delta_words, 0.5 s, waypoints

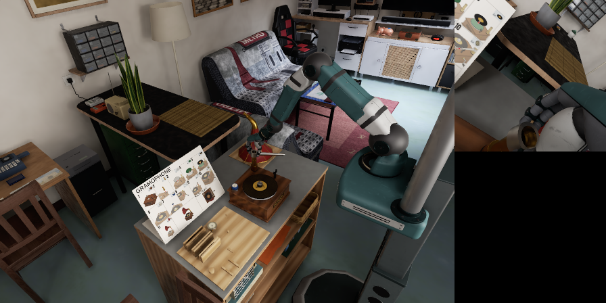R 75 890 1147, -1 100 -1, -69 0 72, 30, tips 14 24 124, 24 68 125, 6 68 125. Base. Camera 1107, -4 60 80, 100 7 0

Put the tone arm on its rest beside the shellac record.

R right 1 down 21 tipaway 0 close 15t502521494i498489497m499488496 B500500500
